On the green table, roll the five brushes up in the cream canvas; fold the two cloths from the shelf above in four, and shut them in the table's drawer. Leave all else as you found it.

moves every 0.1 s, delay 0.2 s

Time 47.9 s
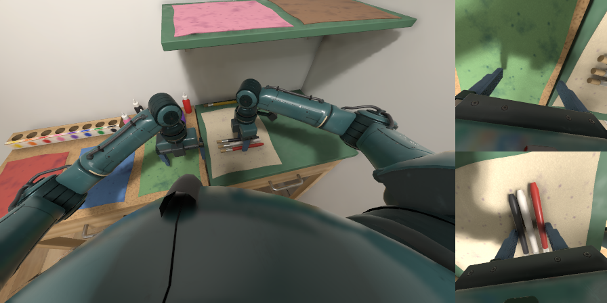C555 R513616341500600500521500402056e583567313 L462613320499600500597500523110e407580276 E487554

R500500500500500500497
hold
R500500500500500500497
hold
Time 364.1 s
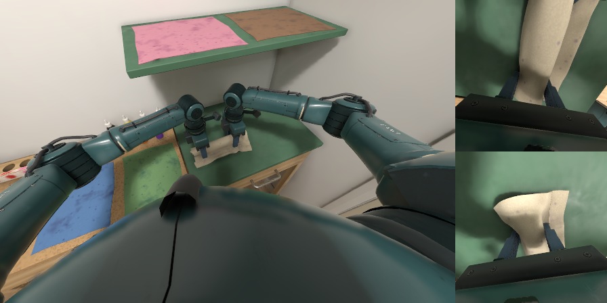C555 R504626353498600499539500408048e571563319 L473627340502600501539500408046e417568289 E487554

R500500500500500500497
L500500500500500501497
R500500500500500500497
L500500500500500500497
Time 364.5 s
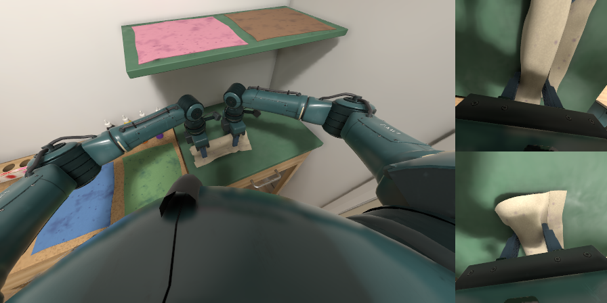C555 R504626353498600499539500408043e571563319 L473627340502600501539500408040e417568289 E487554

R500500500500500500497
L500500500500500500497
R500500500500500500497
L500500500500500500497
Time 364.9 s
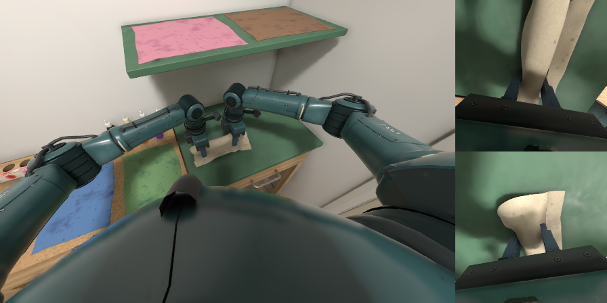C555 R504626353498600499539500408037e571563319 L473627340502600501539500408034e417568289 E487554

R500500500500500500497
L500500500500500500497
R500500500500500500497
L501500500500500500497
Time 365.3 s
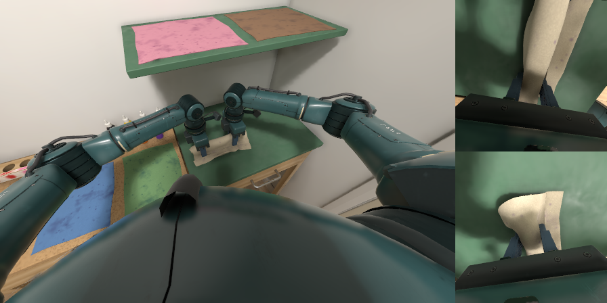C555 R504626353498600499540500408033e571563319 L473627340502600501540500408032e417568289 E487554

R500500501500501500497
hold
L500500500
hold
hold
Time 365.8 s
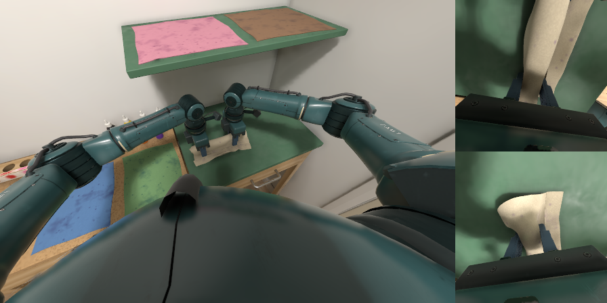C555 R504626353498600499540500408032e571563319 L473627340501600501540500408032e417568289 E487554

R500500499 L501500499498501499500
R500499498498501499500 L501500497497501498500
R501499497496501498500 L502499496496500498500
R501499497495500498500 L502499496495500498500
R502498496494500498500 L503498495493500497500
R501498496494501497500 L503498495493500497500
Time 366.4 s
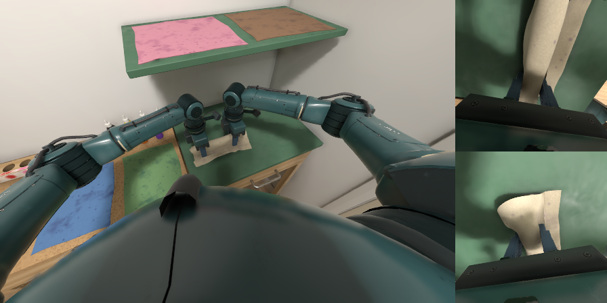C555 R504626352500600495539495408032e570563319 L473627339503600497539495408032e418568289 E487554

R501498495493501497500 L503498494493501496500
R502498494492501497500 L503498494492501496500
R502498494492501497500 L503497493491500496500
R502498494492501496500 L503497493491500496500
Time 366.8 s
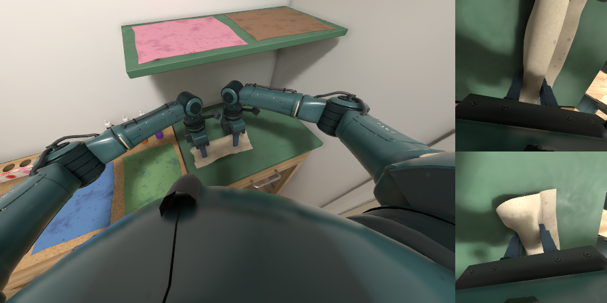C555 R505626350504599486539486409032e568562320 L474626337507599488539486409032e419568289 E487554

R502497494491500496500 L503498493491500496500
R502497494490500496500 L504498493490501496500
R502498493490501496500 L504498493490501496500
R503498493491501496500 L504497493490500495500
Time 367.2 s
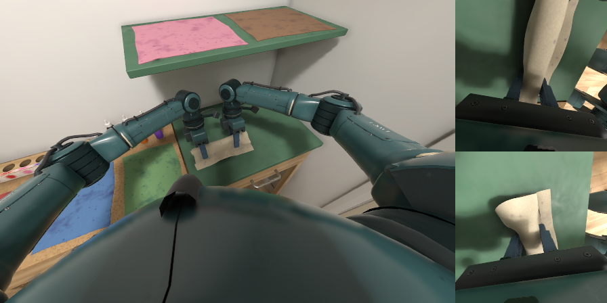C555 R506625347509596474538472412032e564562320 L475625334513596475538472412032e421569290 E487554

R502498493491501496500 L503497493490500495500
R502498494490501495500 L503497493490500495500
R502498493490500495500 L503498493490500495500
R502498493490500496500 L503498493490501496500
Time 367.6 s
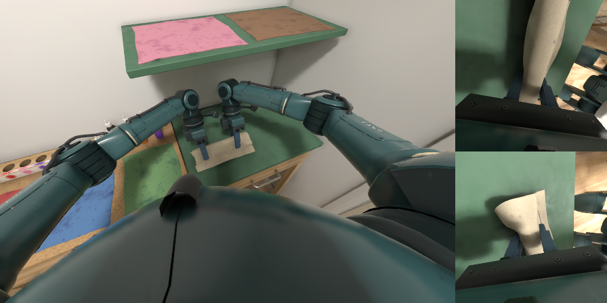C555 R508624344515591461536458417032e559562321 L477624331519590461536457417032e425569291 E487554

R502499494491501496500e486495502 L504498493490501496500
R502499494491501496500e486492502 L503498494491500496500
R502498495492501496500e486494502 L503498495492500496500
R502499495492500496500e485497500 L503498495492500496500
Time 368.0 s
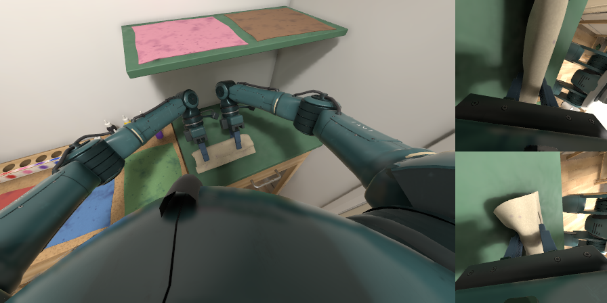C555 R509623341521582446532442425032e551561321 L478623328524581447532442425032e430569292 E487554

R502499495493500496500e486499499 L503498496493500496500
R501499496493501497500e487498498 L502498496493500497500
R501499496494501497500 L502498496494500497500
R501499497495500498500 L502498497495500497500
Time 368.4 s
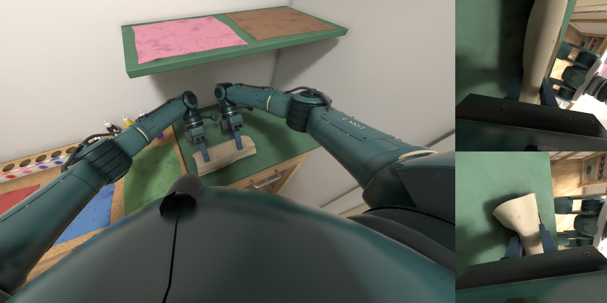C555 R510622340525575438529434431032e546560321 L479623326528574439529433432032e433569292 E487554

R500499497496500498500 L501499497496500498500
R500500497497500498500e491496500 L501499498496501499500
L501500499
R500500500 L501500500500500499500
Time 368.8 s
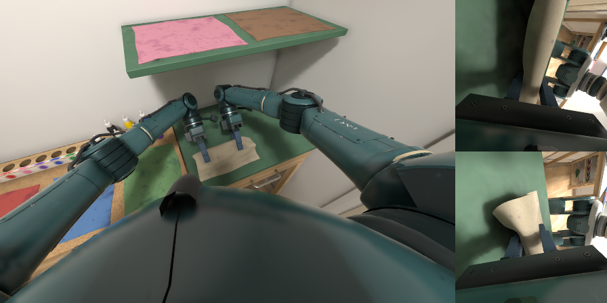C555 R510622338527569433527427437032e542560321 L479622325531568434527427437032e436569293 E487554

R500500500500501500500
hold
hold
R499500501 L500499501
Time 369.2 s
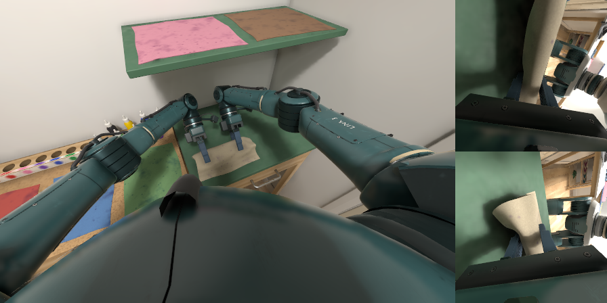C555 R511621338528567432526426438032e541559321 L480622324531567432526426438032e438569293 E487554

R498498502501501501500 L499497503501500501500
R498495504503501501500 L499494504503500502500
R497493506504500502500 L499493505504500502500
R496491506505500502500 L498492507505500501500
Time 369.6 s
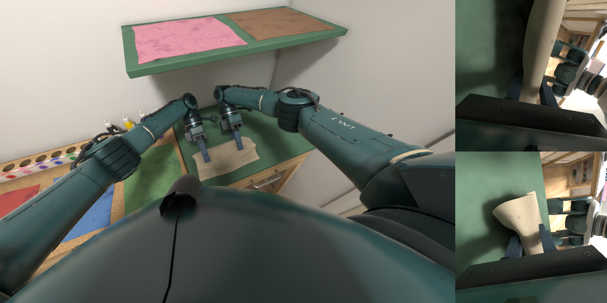C555 R510621338527568432527427437032e542558321 L479621325530568433527426438032e437568293 E487554

R496491507505501502500 L497491507505500502500
R496491507505501502500 L498490507506500502500
R496491507505501502500 L498491507506500502500
R496491507506501502500 L497491508506500502500
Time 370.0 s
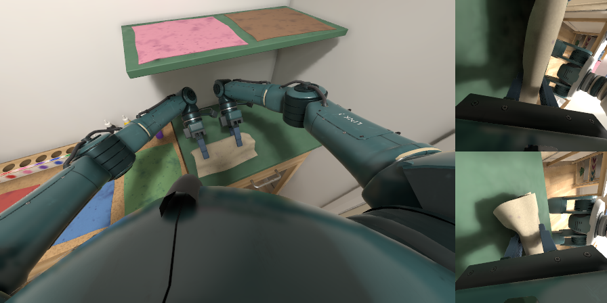C555 R509618341525573437529432433032e544555323 L478618328528573438529432433032e434567293 E487554

R496492507506501503500 L498491508506500502500
R496492508506501503500 L498491508506500502500e491491501
R496492507506500503500 L498491507506500502500
R496493506505500502500 L498492506505500502500
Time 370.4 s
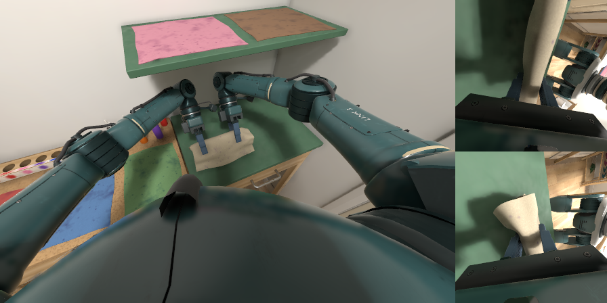C555 R508614344522579443531439427032e548552324 L477614331525579445531439427032e430564294 E487554

R497494505504501501500 L499494505504500501500
R498497503503501501500
L500499501501500500500
R500501498 L501500499501500500500
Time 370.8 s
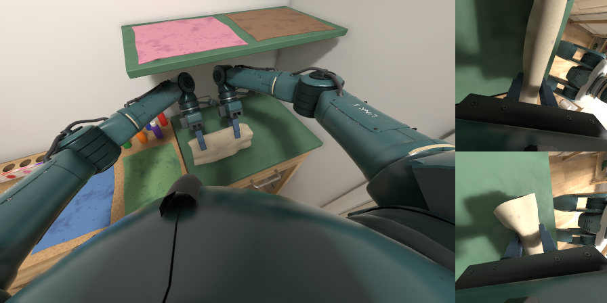C555 R507611346520583448532444424032e549550324 L476612333523583449533445423032e429562295 E487554

R501502496 L502501497501500500500
R502504494501501501500 L503504494501500500500
R502505493502501501500 L504505492502500500500
R503506492502500501500e513499500 L504506491502500501500
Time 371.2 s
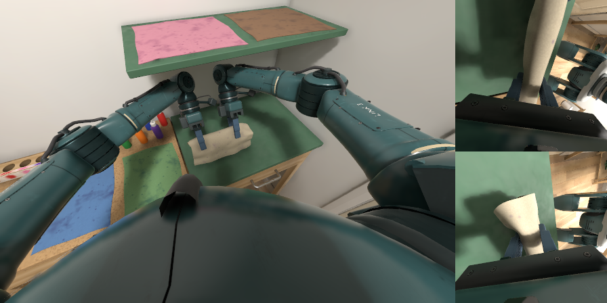C555 R507612346519584449533446423032e552550324 L476612333523584451533446423032e427563294 E487554

R503506491503500501500 L504506491502499501500
R503507491503501501500 L505506491503500501500
R503507491504501501500 L504506492504500501500
R503507492504501502500 L504507492504500501500
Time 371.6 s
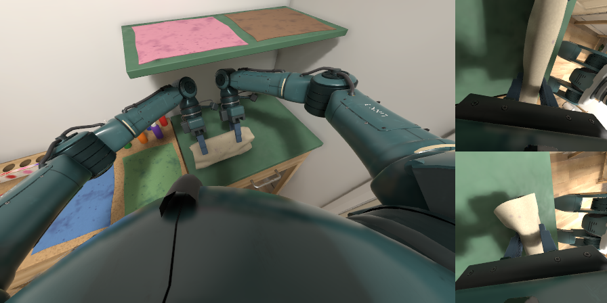C555 R508614343518586452534449421032e557550324 L478614329522586453534448421032e425565292 E487554

R503507492504501502500 L504507491504500501500
R503507492505501502500 L504507492505500502500
R503507493505500502500 L504507492505500502500
R503507493506500502500 L504507492505500502500
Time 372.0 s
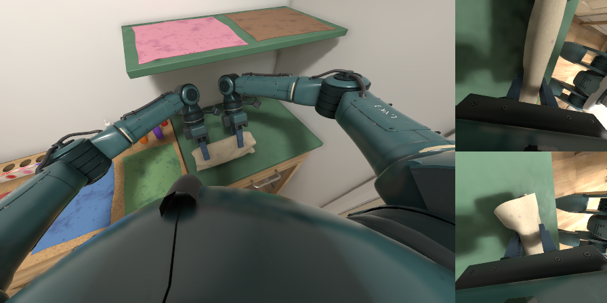C555 R510617339516589457535455418032e565551323 L479618326519589459535455418032e421569290 E487554

R502508493506501503500 L503507492506500502500
R503508493507501503500 L503507493507500503500
R503507493507501503500 L504507493507500503500
R502507494507501503500 L503508493507500503500
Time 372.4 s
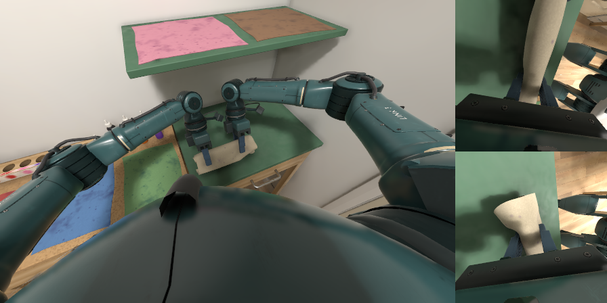C555 R511620335512593465537463415032e571552322 L480621322516593467536464414032e418571288 E487554

R502507494507501503500 L503507494507500502500
R502506495507501503500 L503506495506500502500
R501504496506501503500 L502504496505500502500
R500503498505500502500 L502503497505500502500
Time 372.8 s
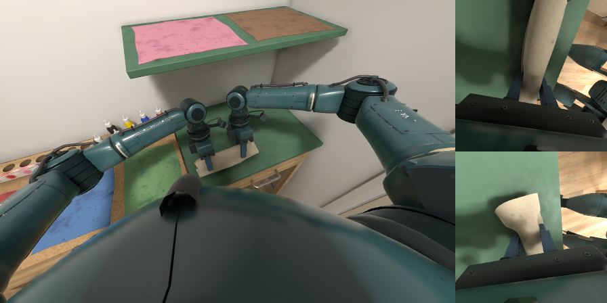C555 R513623333509596475538474411032e577552320 L482624320512597477538474411032e416572286 E487554

R500503498504500502500 L501503498504500502500
R500503498504501502500e505497499 L501502498504500501500
R500503498504501502500 L501502498504500501500
R500501500503501501500 L501501499503500501500
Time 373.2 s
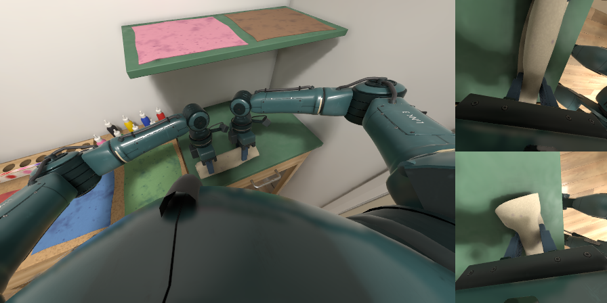C555 R513625332505598482539481410032e580552319 L482625319508598484539482410032e415573285 E487554

R500501500502501501500 L501501499
hold
L501501500500500500500
hold
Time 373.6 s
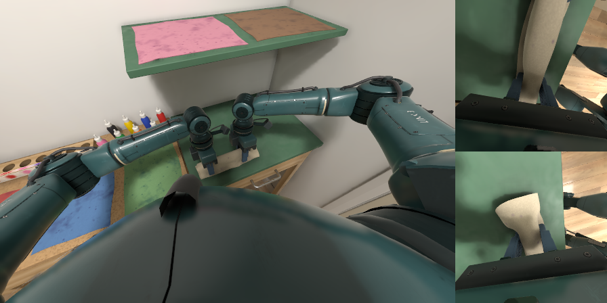C555 R513625331503599486539486409032e581552319 L482626318507599488539486409032e415573285 E487554

hold
hold
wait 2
R500501501501500500505 L500500500501500500505
R500501501502500500506 L500500501502501501507
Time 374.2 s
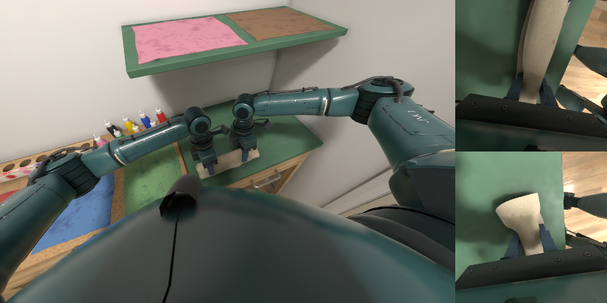C555 R513625331503599486539486409032e581552319 L482626318507599488539486409032e415573285 E487554

R499501501502501501500
R500500502502501501503 L499501502501500501503
R500500502502500501500 L499501502502500501500
R500500502502500501504 L499500502503500501503
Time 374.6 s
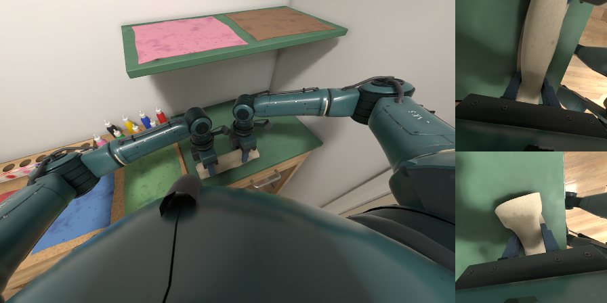C555 R513625332503599489539489408041e582552319 L482626318506599490538488408042e415573285 E487554

R499500501502500501500
R499500501502500501503 L499500501502500501504
R499500501503500500500 L499500502502500501500
R500500502503500500503 L499500502502500501503
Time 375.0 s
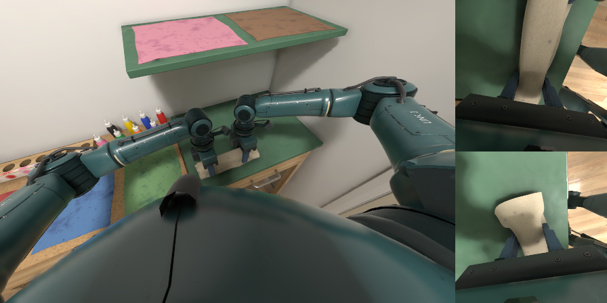C555 R513625332501600492539492408049e583552318 L482626319505600493539492408048e415573285 E487554

R499500502502500501500 L499500502502499501500
R500500502502500501505 L499500502503500501504
R500500501502500501500 L499500502503500501500
R499501502502500501505 L499500502502500501506
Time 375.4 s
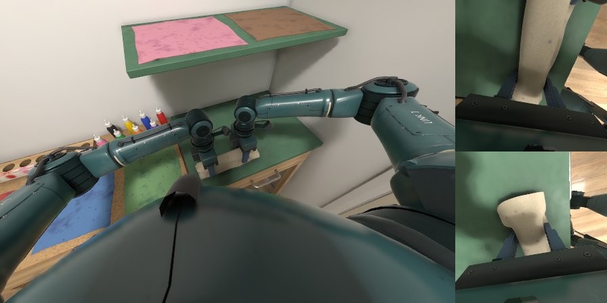C555 R512625333500600495539496408056e583551318 L482626320503600496539495408055e415572285 E487554

R499501502502500501500 L499501502502500501500
R499500502502500501505 L499500502502500501504
R500497502 L499497501
R500493501 L499493501
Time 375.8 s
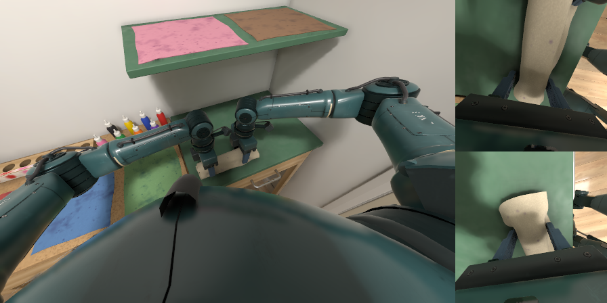C555 R512626334499600498539499408066e584552318 L481626321502600500539499408065e414572285 E487554

R499489500 L500490501
R499487500 L500487500
R500484500 L500484499
R500482500 L500482500
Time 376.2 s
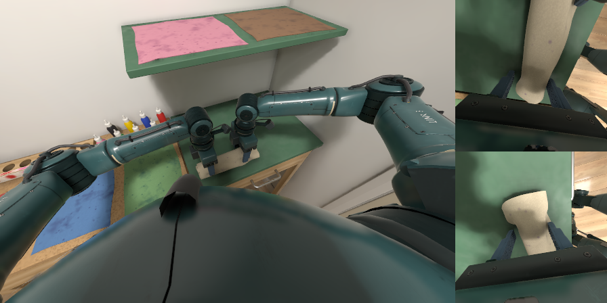C555 R512622334498600499539500408067e584550318 L481623321502600500539500408066e414571286 E487554

R500481500 L500481500
R500482500 L500482500e499489505
R500485500 L500485500
R500489500 L500489500
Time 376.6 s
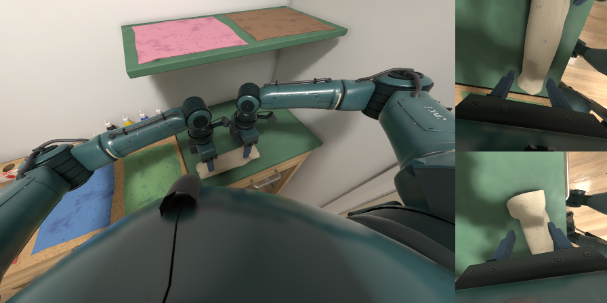C555 R512615334498600499539500408067e585547318 L481615321502600500539500408066e414568287 E487554

R500495500
hold
L500500500
R500500500
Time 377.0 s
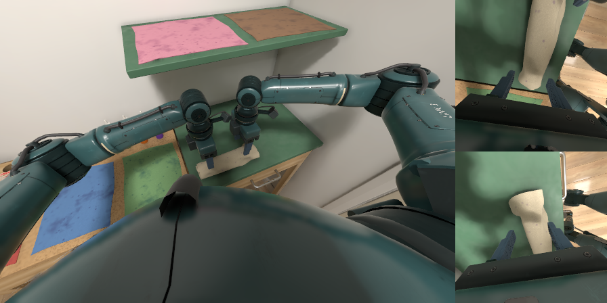C555 R512611334499600499539500408067e586545318 L481611321502600500539500408066e413565288 E487554

R500500500500500500497
R500498499 L499498499
R500496498500500500495 L498496498500500500494
R500492497500500501500 L497493496
R500490495500500501495 L496490493501500499492
R500488494500500501500 L496488492
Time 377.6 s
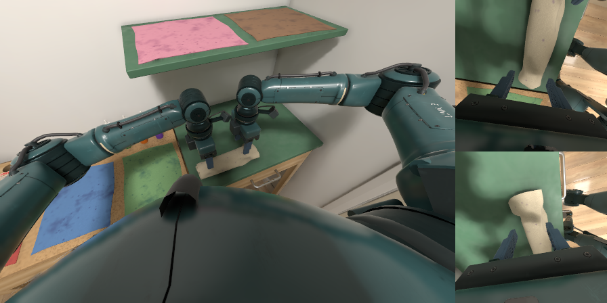C555 R512610334498600499539500408059e586545318 L481610321502600500539500408060e412565288 E487554

R499487494500500501495 L496488492500500499494
R500487494 L496488493500500499500
R500488494499500501495 L495488492500500499495
R500488494e503492499 L496488492e492492499
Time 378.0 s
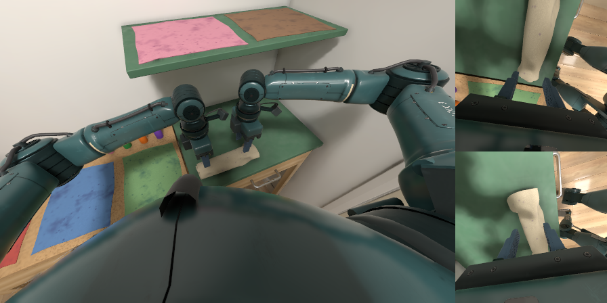C555 R512605332497600499539500408049e587543318 L479606318503600501539500408048e410564288 E487554

R500489495500500501500 L496489493501500499500e493490500
R500492496 L497492495e494492500
R500495497 L498495496
R499497499
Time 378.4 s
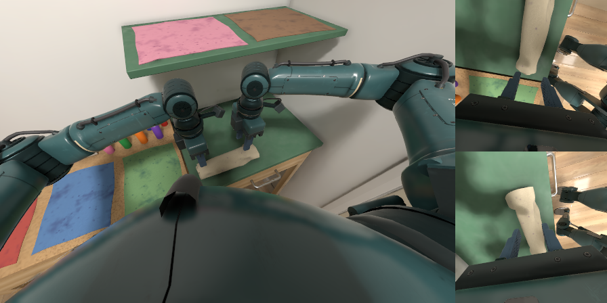C555 R512600329495600499539501408044e589540317 L477600314505600502539500408043e406561287 E487554

R499499500499500500497
hold
R500500500
L500500500
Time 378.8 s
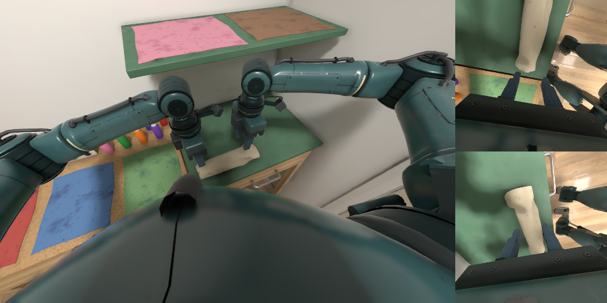C555 R512599329495600498539500408041e588540317 L477599314505600502539500408043e406560287 E487554

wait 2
R500498500 L500498500
R500493500e501492500 L500493500e500493500
R500485500e501484500 L500485500e500485500
R500479500e501479500 L500478500e500479500
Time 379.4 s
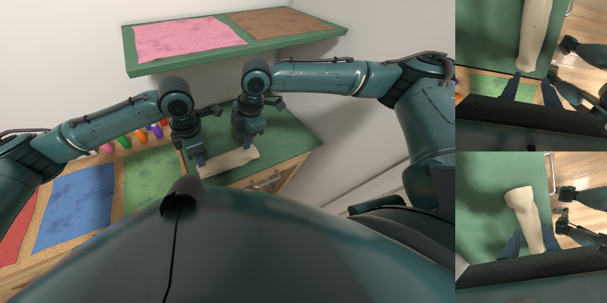C555 R512598328495600498539500408041e589539317 L477599314505600502539500408043e406559287 E487554

R500474500e501477500 L500474500e501477501
R500476500e501478500 L500476500e501478501
R500479500e501479500 L500479500e500480500
R500481499e501480500 L500481500e500480500
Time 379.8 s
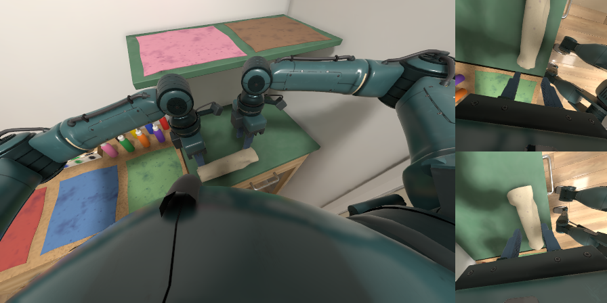C555 R512597329495600498539500408041e589538317 L477597314505600502539500408043e406558287 E487554

R500480500e501480500 L500480500e500480500
R500481500e501481500 L500481500e500480500
R500480500e501480500 L500480500e500480500
R500480500e501480500 L500481500e500480500
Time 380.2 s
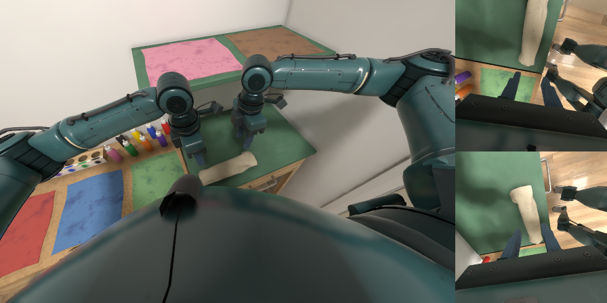C555 R512597328495600498539500408041e589539317 L477597314505600502539500408043e406559287 E487554

R500480500e501480500 L500480500e500480500
R500482500e501481500 L500482500e500481499
R500487500e500483500 L500487500e500483498
L500495500
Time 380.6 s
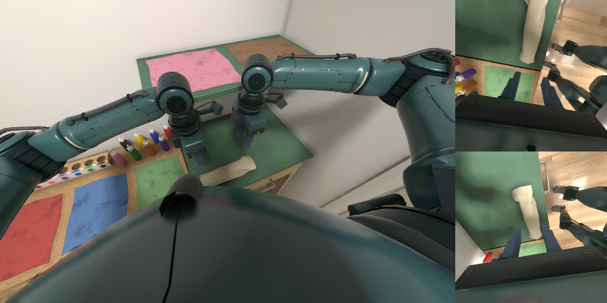C555 R512597328495600498539500408041e589539317 L477597314505600502539500408043e406559287 E487554

hold
hold
hold
hold
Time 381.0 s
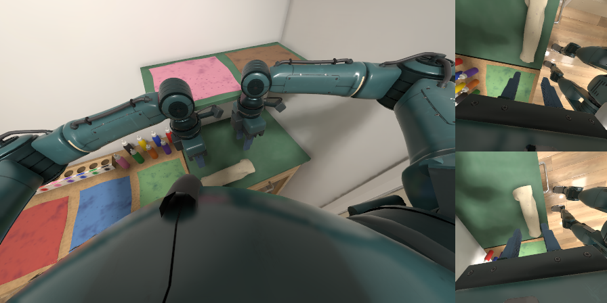C555 R512600328496600498539500408041e589541317 L477600314505600502539500408043e406561287 E487554

L500499500 E500498
E501481
E502453
E503425
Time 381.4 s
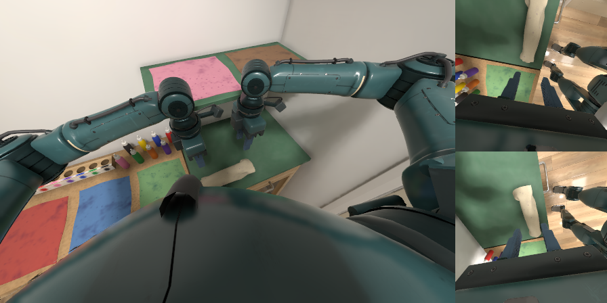C554 R512599328495600498539500408041e589540317 L477600314505600502539500408043e406560287 E487554

E503412
E503423
E502451
hold
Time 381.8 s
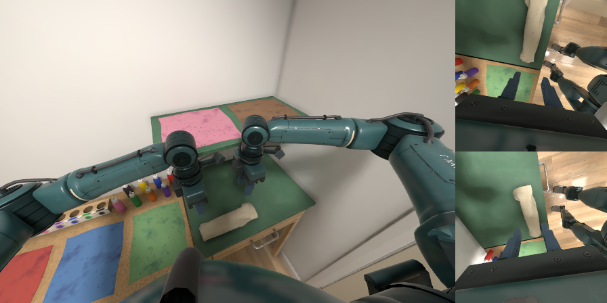C535 R513606324495600498538500407041e590548312 L478607310505600502538500407043e406568284 E488535

hold
hold
hold
hold
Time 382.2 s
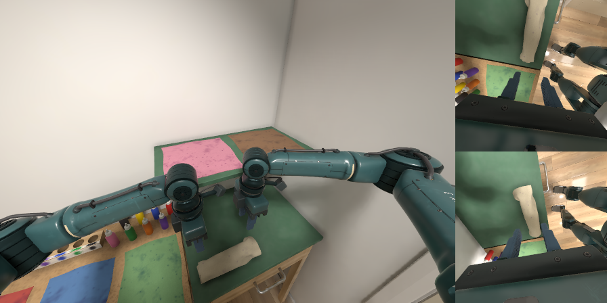C531 R513608324495600498537500407041e590550311 L478609310505600502537500407043e407570284 E488530

hold
R500495500 L499495500
R500488500501500501500 L498488500e498485504
R500479501 L497479499501500501500e494477505
R501473501501500500500 L497473499e495470506
R501468502501500500500 L496469499501500501500e496468505
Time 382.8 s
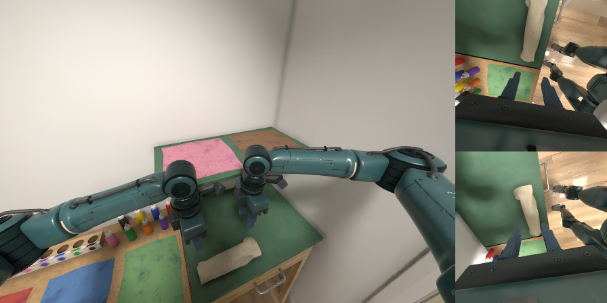C531 R513603324494600499537501407041e591547311 L478604310504600503537501407043e406564285 E488530

R501466502501500501500 L496466499e495469503
R500465502502499501500 L496465499501500500500e494467501
R500465501 L496466499501500500500e495466500
R500465502501500500500 L495466499501500501500e495464498
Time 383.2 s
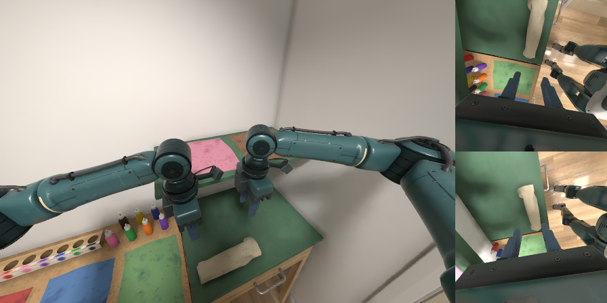C531 R514589325494600501538503407041e591541311 L476590309504600504537503407043e404551287 E488530

R500466503501500500500 L495467500501500501500e496468497
R499469508501500501500 L494469505e498475497
R497473513 L491472510e496478495
R495476520 L488476516e496477494
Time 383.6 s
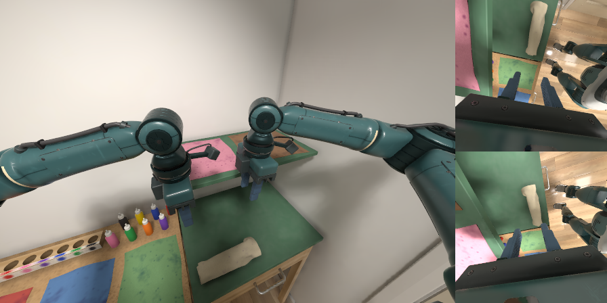C531 R514577326493600503538505408041e590536311 L474578309503600506537505407043e402540286 E488530

R494480525 L486480521e497483495
R493486528 L485485524
R492492529500500499500 L485490526
R491498530499500499500 L486498528499500499500
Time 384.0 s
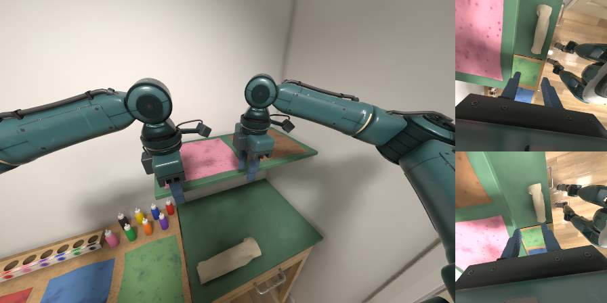C531 R512567335493600502538505408041e586532312 L469568317503600506538504407043e401531284 E488530

R490504531498500499500 L486504529498500499500
R489508530498500499500 L487508529498500499500
R490508528499500499500 L489508527498500499500
R493506521499500500500e484499504 L491506520
